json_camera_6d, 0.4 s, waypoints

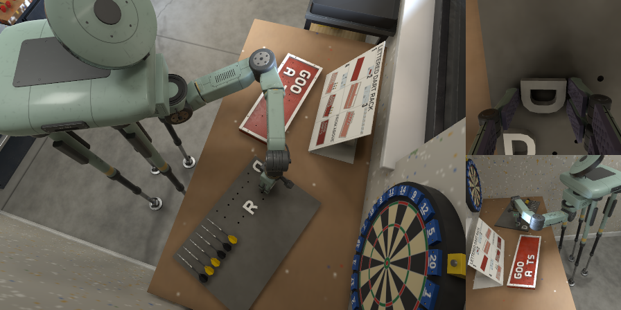R 147 110 1095, 3 37 93, -62 73 -27, 55. Base. Camera 1096, -3 -37 -93
{"arm": {"position": [0.147, 0.110, 1.095], "rotation": [0.783, 0.569, -0.252, -0.622, 0.735, -0.271], "gripper": 0.055}, "base": [0.000, 0.000, 0.000]}

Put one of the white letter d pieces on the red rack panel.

{"arm": {"position": [0.147, 0.110, 1.095], "rotation": [0.782, 0.569, -0.253, -0.622, 0.735, -0.271], "gripper": 0.035}, "base": [0.000, 0.000, 0.000]}
